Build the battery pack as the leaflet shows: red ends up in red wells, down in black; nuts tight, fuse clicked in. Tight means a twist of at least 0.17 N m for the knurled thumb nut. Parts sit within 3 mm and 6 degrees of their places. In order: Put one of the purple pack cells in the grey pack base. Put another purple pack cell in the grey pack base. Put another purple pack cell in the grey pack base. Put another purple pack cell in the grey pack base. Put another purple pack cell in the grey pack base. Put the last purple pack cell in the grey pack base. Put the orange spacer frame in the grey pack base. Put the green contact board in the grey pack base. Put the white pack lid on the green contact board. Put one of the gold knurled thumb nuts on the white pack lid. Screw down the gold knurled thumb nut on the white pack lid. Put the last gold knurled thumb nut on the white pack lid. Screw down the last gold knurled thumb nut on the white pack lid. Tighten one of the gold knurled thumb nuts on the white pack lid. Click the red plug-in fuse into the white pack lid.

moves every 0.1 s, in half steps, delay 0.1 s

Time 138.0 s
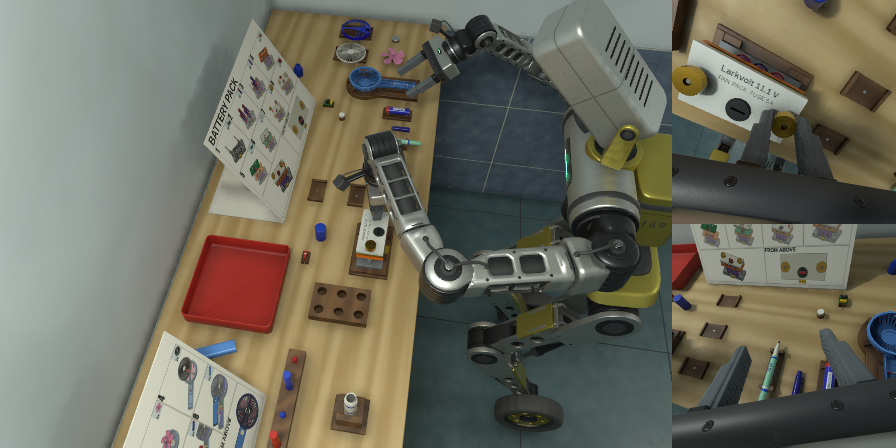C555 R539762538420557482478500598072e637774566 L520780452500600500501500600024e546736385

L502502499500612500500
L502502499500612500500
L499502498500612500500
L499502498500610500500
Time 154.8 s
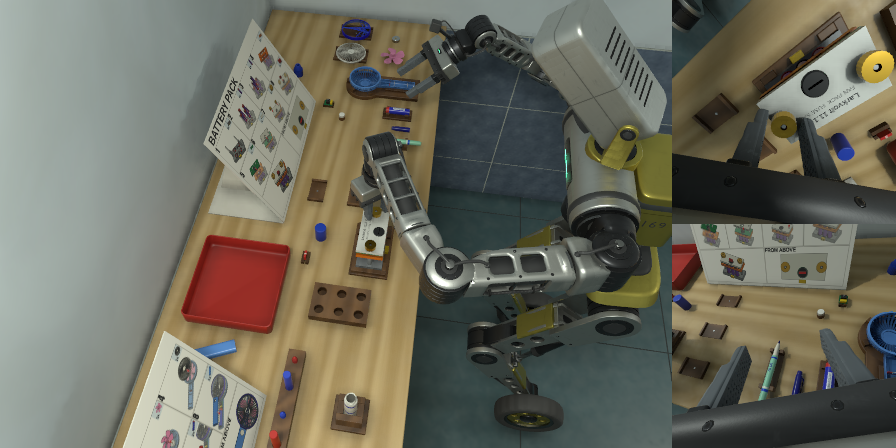C555 R539762538420557482478500598072e637774566 L520780452500600500414500448033e546735385

L500494500500398500500
L500496500500394500500
L500496500500392500500
L500496500499392498500
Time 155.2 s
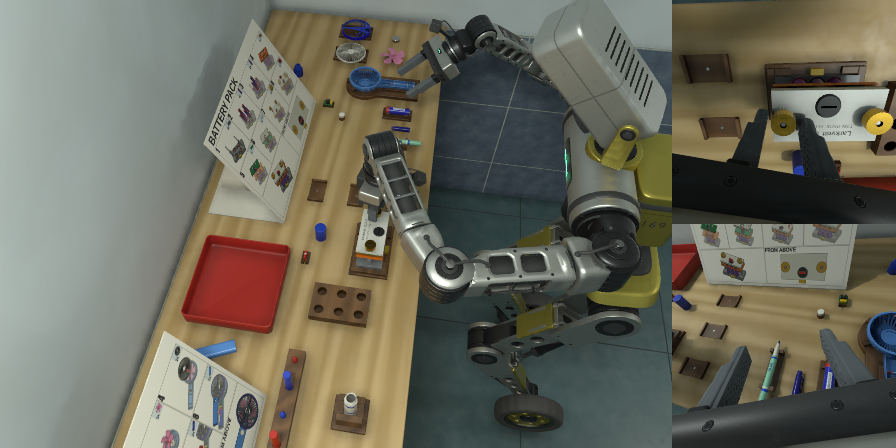C555 R539762538420557482478500598072e637774566 L520780452500600500459500409033e546734385

L500496500499392498500
L500496500500392500500
L500496500500392500500
L500496500500394500500
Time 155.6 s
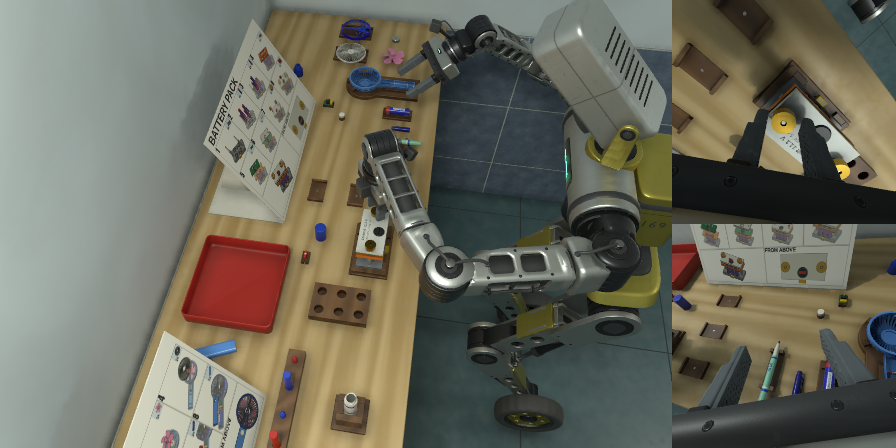C555 R539762538420557482478500598072e637774566 L520779452500600500547500412033e546734385

L500496500498394501500
L500492500498400501500
L499476498500436500500
L499462490
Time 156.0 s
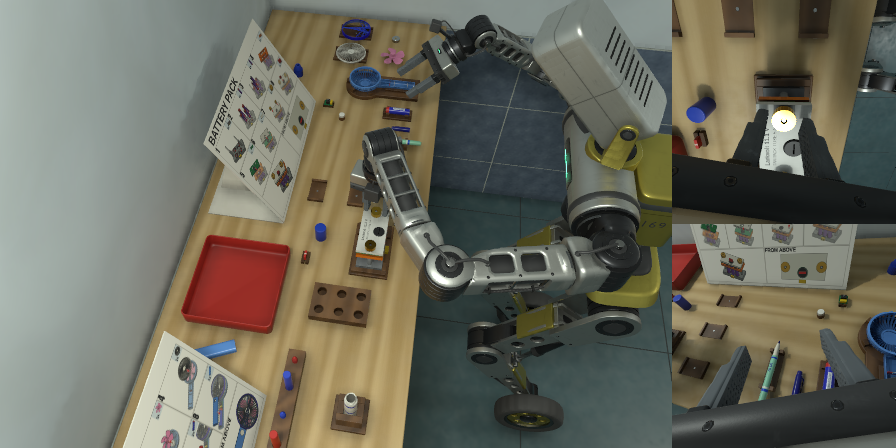C555 R539762538420557482478500598072e637774566 L520777452500600499596500471033e546734386

L493466458
L487482427500500500504
L484498411
L485510414
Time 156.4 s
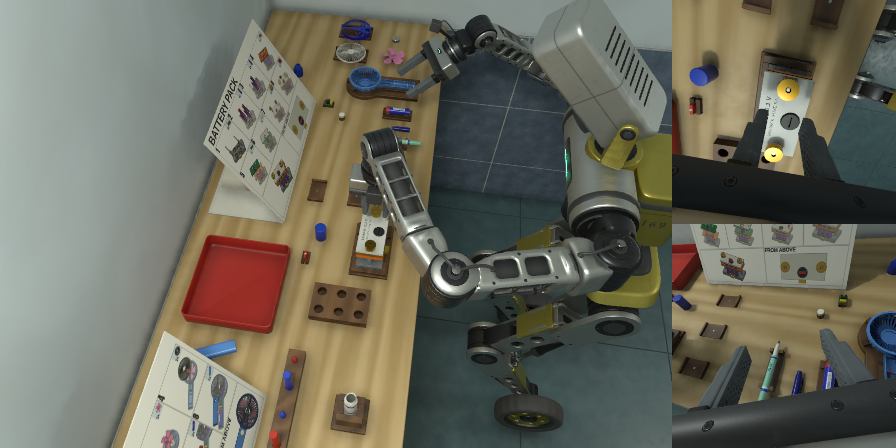C555 R539762538420557482478500598072e637774566 L518771443500600500598500481036e547731379

L490526438
L493538466
L498538486
L501530496499494498500
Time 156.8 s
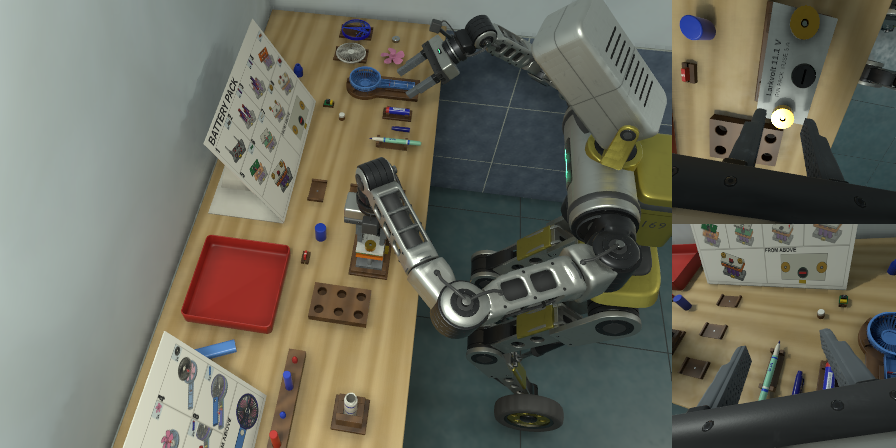C555 R539762537420557482478500598072e637774566 L516775430500600500598500480037e550734367

L500516500500458500500
L498506501500422500500
L500500500500404500500
L500500500500400500500
